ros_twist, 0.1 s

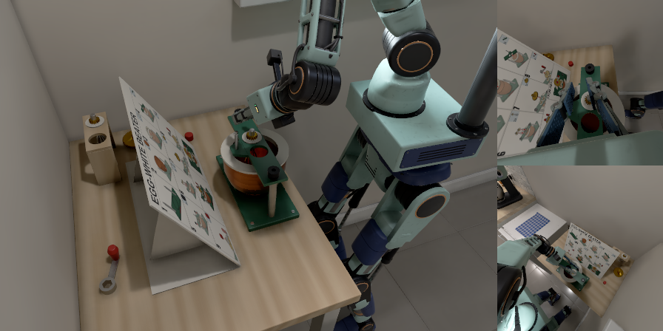R 404 -3 211, 25 -69 -68, -94 -34 0, 28. Base. Camera 574 720 758, -17 -70 -69, -97 24 0

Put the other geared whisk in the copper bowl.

twist: {linear: {x: 0.178, y: -0.095, z: 0.097}, angular: {x: -0.06, y: -0.02, z: -0.19}}
gripper: {position: 0.029}
cmd_vel: {linear: {x: 0.000, y: 0.000}, angular: {z: 0.00}}
